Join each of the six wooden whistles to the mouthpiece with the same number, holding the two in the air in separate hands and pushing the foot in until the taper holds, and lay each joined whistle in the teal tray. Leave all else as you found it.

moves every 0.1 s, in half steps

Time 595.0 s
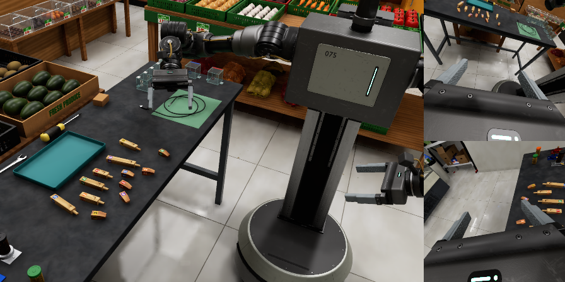C536 R478651496506549413400510498110e488645609 L600657429425547547550493586110e708642418

R500500500500500500460 L500500500500500500460
R495512488498508491460 L500500500500500500460
R485530468494522478460 L500500500500500500460
R476548449493536466500 L500500500500500500460
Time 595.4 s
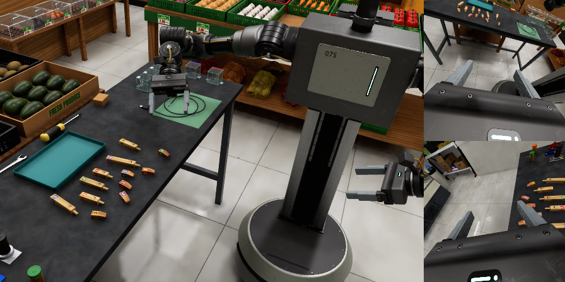C536 R477654493504547412401516505095e488646609 L600657429425547547550493586089e708642418

R468558437492546458460 L500500500500500500460
R461564433494552457460 L500500500500500500465
R456562435496554463462
R450560438500556467500
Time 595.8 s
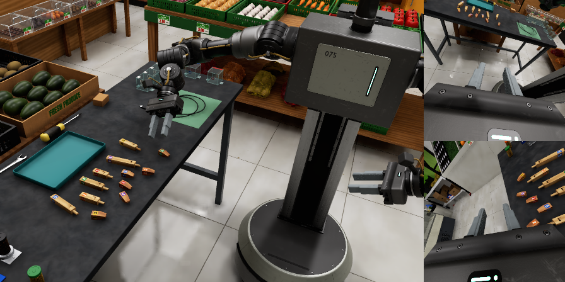C536 R468668479484546413420545539030e485649601 L600657429425547547550493586040e708642418

R449554443506554473500
R450548450510552478500
R454540461511548482500e464496412
R454536466514544485500e479530404
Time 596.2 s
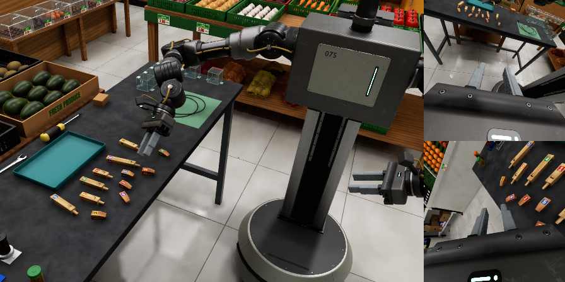C536 R458677469463556426446552566028e476647586 L600657429425547547550493586040e708642418

R454536466516544485500e487546383
R451536463519548486500
R450536462522550489500e491520345
R450534462526550490500e493494335
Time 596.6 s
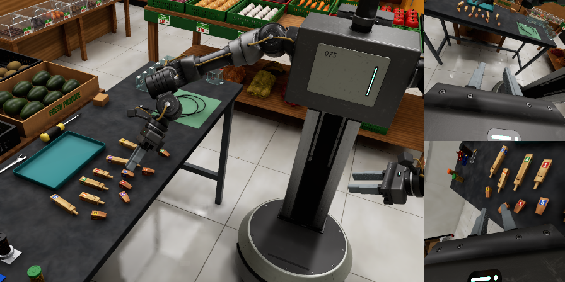C536 R448685461448568449476545586028e475654560 L600657429425547547550493586040e708642418

R457528466525544492500e488458358
R465520472520536493500e482424390
R467518484519532494500e482408411
R464520484522534494500e493406402
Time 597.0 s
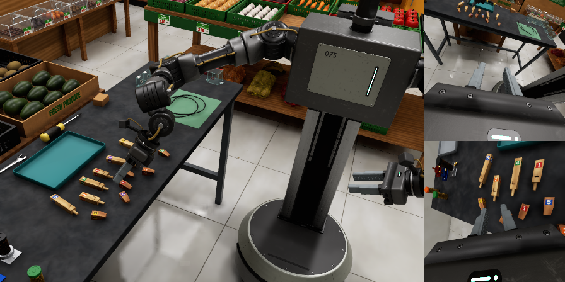C536 R441690456441577474501533594028e472642536 L600657429425547547550493587040e708642418

R459524481524540494500e516414376
R455522476526542493500e538434362
R460518476523538493500e551460371
R470518478519532494500e564476379
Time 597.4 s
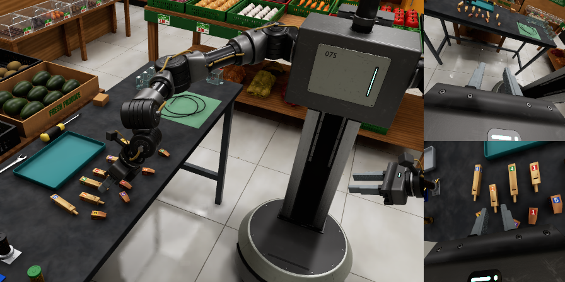C536 R433694452441581501526518595028e478628511 L600657428425547547550493586040e708642418

R482512486513520496500e552484414
R492506494507508499500e528492456
R500504500e508496488
Re500502500
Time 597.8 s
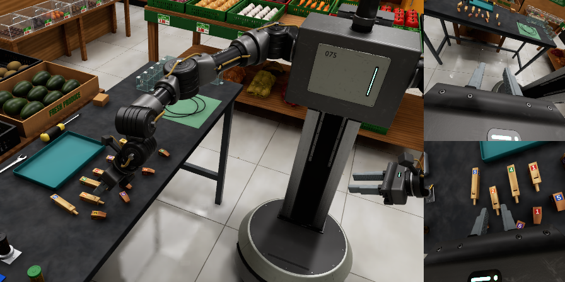C536 R430695450443581511535512593028e485626499 L600657429425547547550493586040e708642418

hold
R501504501500500500500
R500500500
R497506500
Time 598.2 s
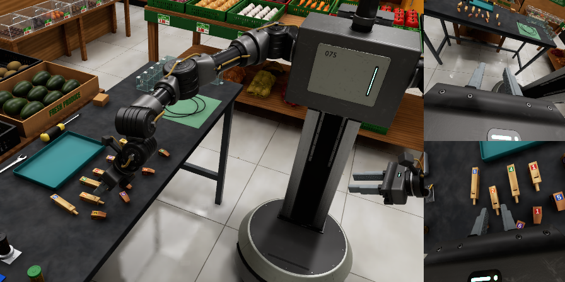C536 R430695450443581511535512593028e485626499 L600657429425547547550493586040e708642418

R489526502
R478548506
R474558507
R477552507
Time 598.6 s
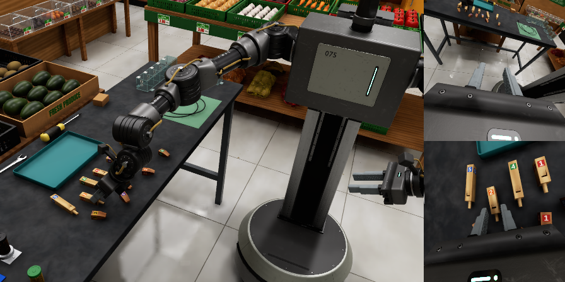C536 R427703451443581511535512593028e487630498 L600657429425547547550493586040e708642418

R487530504
R496510501
hold
hold
R500500500500500500472
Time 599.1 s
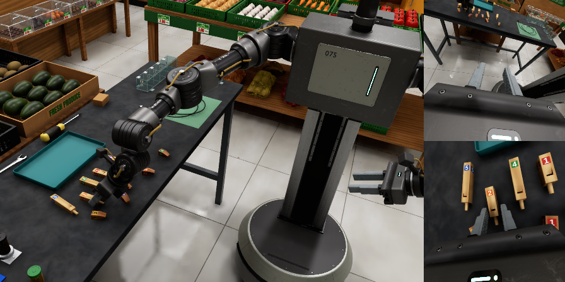C536 R425707451443581511535512593028e488633498 L600657429425547547550493586040e708642418

hold
hold
hold
R500498500
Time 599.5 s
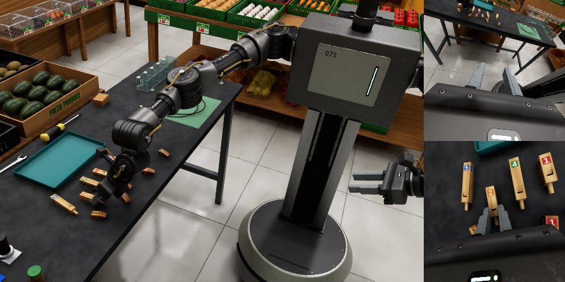C536 R425707451443581511535512593017e488633498 L600657429425547547550493586040e708642418

R500480500 L491502502499502499500
R500452500 L481506506496504496500
R516440499500488500500 L468510509493506495500
R538446501500472500500 L461512511492508494500
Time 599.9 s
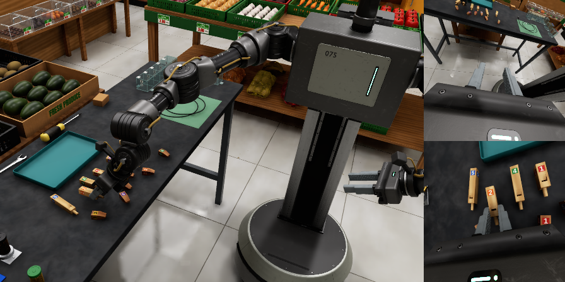C536 R426700451442581509532512594017e484629501 L596659429428550548552494585040e703642416

R552452504503462500500 L458514513491508492500
R566462505503450500500 L454514514489510491500
R582478502504438499500 L450516515489512491500
R596490503506428500500e460490587 L444518515489512491500
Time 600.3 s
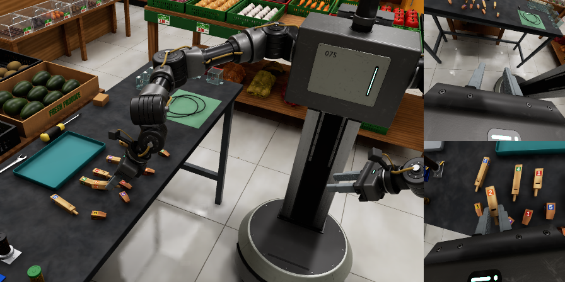C536 R439692452442581490499511599017e475626517 L587662432434557549558496582040e690639413

R612490502504416502500e464464586 L434522519485512489500
R629492506506408500500e468466587 L429524520484514488500e407454489
R641492508506402498500e475482586 L425524521484516488500e401444494
R644492508504402499500e482502583 L427522520484516488500e395454502
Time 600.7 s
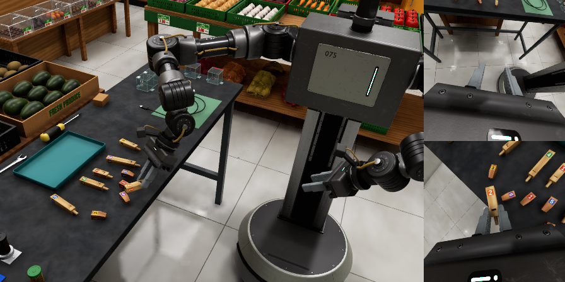C536 R460690452452581465448507585017e468621534 L575666435443566549564498576040e671631410

R644492508503400500500e487510573 L427524520482516486500e389458513
R644490508503400503500 L427524520482514486500e391444516
R645488510501400504500 L427524520484514488500e392442524
R644488514500402503500 L428522519484514488500e390452536
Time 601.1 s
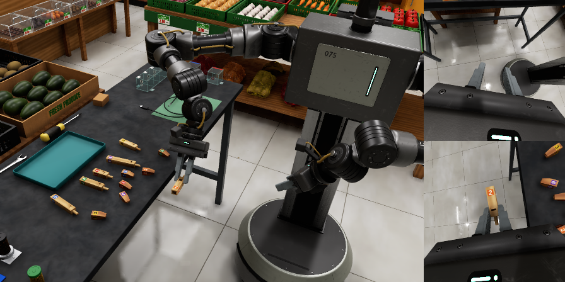C536 R492688455488581443403503525017e466622545 L558672440457577547574500568040e649621414

R644490517500400503500 L430524517484514488500
R642488515500402503500 L431526519485514489500
R636486508500410503500 L441532521489510491500
R625484496501424501500 L455534521492506494500
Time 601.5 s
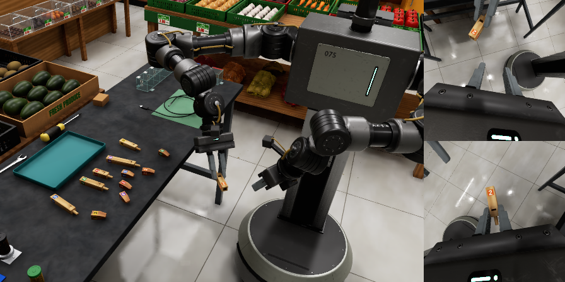C536 R520685459523582447408500461017e467623543 L544677444468584543580500560040e627614424

R598480477501450501500 L472534517495504497500
R563480465500478500500 L485528513
R531486472 L494518508
hold
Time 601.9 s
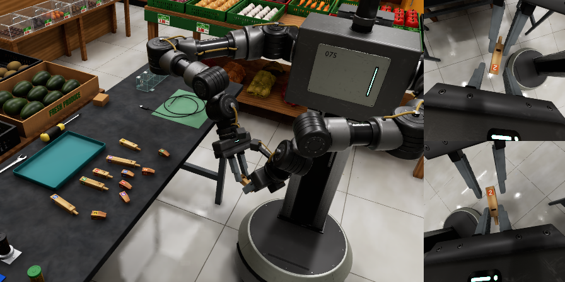C536 R534682454534582454419500441017e469623531 L540682446470586542581500559040e621616428

hold
hold
hold
L501500499500500500460
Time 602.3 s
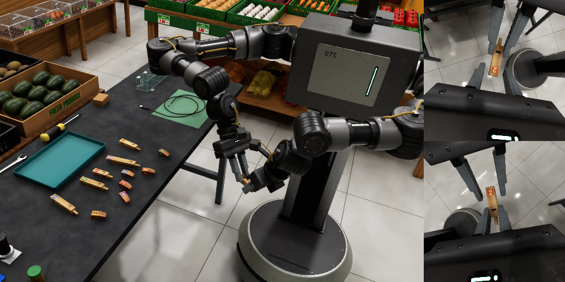C536 R534682454534582453419500441017e469623530 L539683447470586542581500559040e621616428

hold
hold
hold
hold
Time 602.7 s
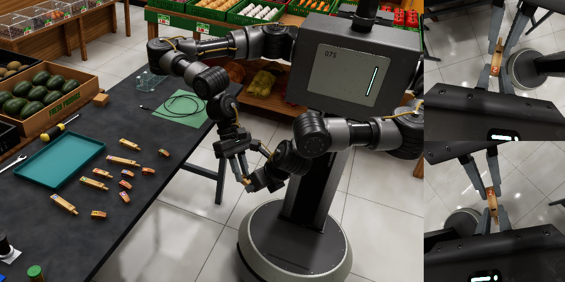C536 R534682453534582453419500441017e469623530 L539683447470586541581500559019e621616428

R500500500
hold
hold
R500500500500500500511
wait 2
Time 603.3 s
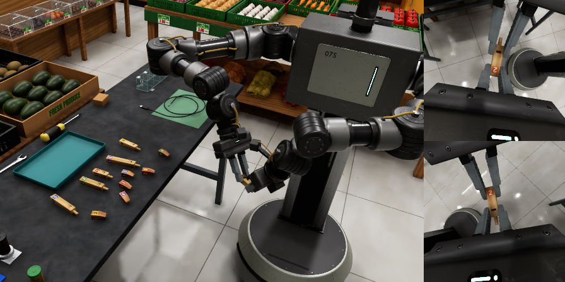C536 R534682453534582454419500441023e469623530 L539683447470586541581500559017e621616428

hold
hold
hold
R491496514
R475490535
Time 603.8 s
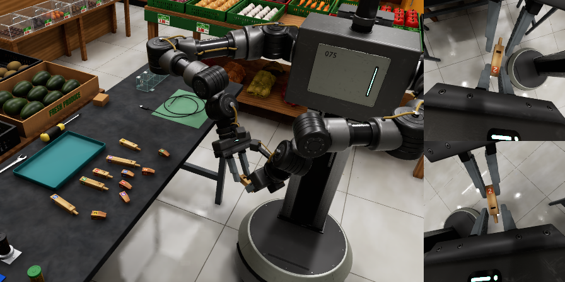C536 R533682455534582454419500441028e469623531 L540683446470586542581500559017e621616428

R449490557500514500500e484480578
R421496565501540501500
R402508558503566500500
R398518542504586499500
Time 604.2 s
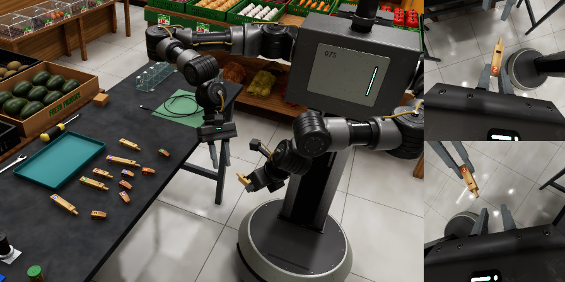C536 R516682467517582446404501470028e466620549 L539683447470586541581500559017e621616428

R399524531504596499500
R396528528506602500500
R398528529504604502500e501486453
R400526532503602500500e505460434
